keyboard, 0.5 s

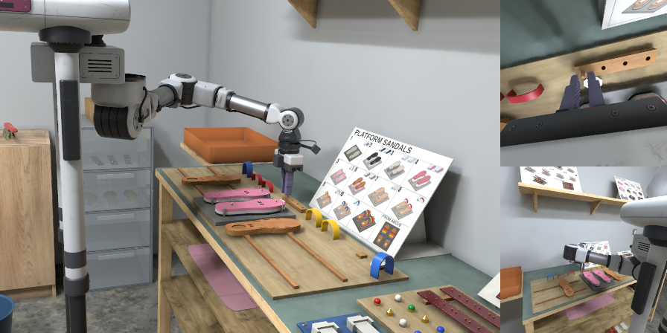R 138 464 1555, 0 100 -1, 38 -1 -93, 15. Base. Camera 508, 1 25 97, 100 -6 0

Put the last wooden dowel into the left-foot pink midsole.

> f1 x15
